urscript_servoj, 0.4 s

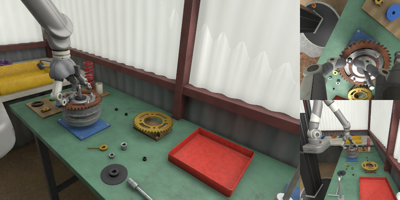R joints -57 12 -32 136 2 39 -32, 379 162 879, 0 0 -100, 79 61 0, 18, tips 0 -22 158, 30 125 157, 0 19 160, -30 125 157. Torso joints 704. Base. Camera 140 -581 1243, 61 66 -44, 75 -66 5
servoj([-1.0002, 0.2155, -0.5606, 2.3798, 0.0309, 0.6832, -0.5538])
rq_move(225)
set_thumb([0.000, -0.022, 0.158])
set_index([0.030, 0.125, 0.157])
set_middle([0.000, 0.019, 0.160])
set_ring([-0.030, 0.125, 0.157])
set_torso([0.704])
set_base([0.000, 0.000, 0.0000])

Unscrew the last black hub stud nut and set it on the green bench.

servoj([-1.0003, 0.2130, -0.5606, 2.3788, 0.0298, 0.6850, -0.5537])
rq_move(241)
set_thumb([0.000, -0.017, 0.158])
set_middle([0.000, 0.014, 0.160])
set_base([0.000, 0.000, 0.0002])
